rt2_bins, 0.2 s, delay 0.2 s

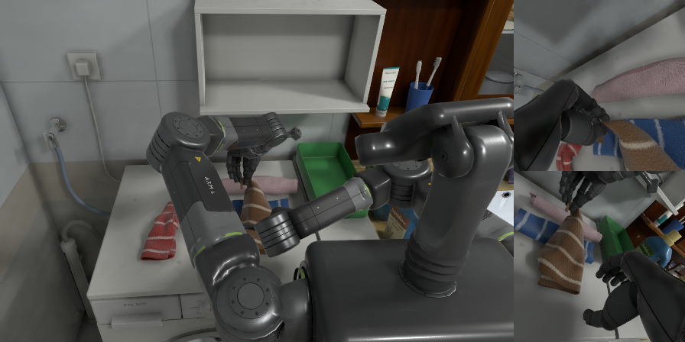R 371 136 104, 24 -7 -97, 93 -28 25, 55, tips 15 12 124, 21 82 125, 4 82 125, -13 83 121, -28 84 109. L 606 211 118, -12 11 -99, -88 -47 5, 0, tips 13 -36 125, 22 -51 126, 4 -50 126, -12 -47 122, -28 -49 110. Base. Camera -301 249 786, 81 -7 -58, -6 -100 3

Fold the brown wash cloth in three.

0 128 128 128 128 128 128 108 128 128 128 128 128 128 128 128 128 128 128 128 128 128 128 128 128 128 128 128 128 255 128 128 128 128 128 128 128 128 128 128 128 128 128 128 128 128 128 128
